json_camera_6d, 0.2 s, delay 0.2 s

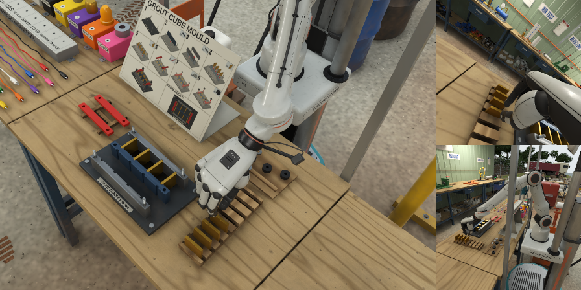R 2 161 1061, -16 67 72, -74 41 -54, 2, tips 21 49 176, 23 83 178, 9 61 105, -14 57 93, -30 56 85. Base. Camera 1011, 7 -64 -77
{"arm": {"position": [0.002, 0.161, 1.061], "rotation": [0.657, 0.620, -0.429, -0.737, 0.408, -0.539], "gripper": 0.002, "thumb": [0.021, 0.049, 0.176], "index": [0.023, 0.083, 0.178], "middle": [0.009, 0.061, 0.105], "ring": [-0.014, 0.057, 0.093], "little": [-0.030, 0.056, 0.085]}, "base": [0.000, 0.000, 0.000]}

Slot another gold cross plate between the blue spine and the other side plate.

{"arm": {"position": [0.008, 0.173, 1.067], "rotation": [0.720, 0.566, -0.402, -0.680, 0.457, -0.573], "gripper": 0.002, "thumb": [0.021, 0.049, 0.176], "index": [0.022, 0.083, 0.178], "middle": [0.009, 0.061, 0.105], "ring": [-0.014, 0.058, 0.093], "little": [-0.030, 0.055, 0.084]}, "base": [0.000, 0.000, 0.000]}
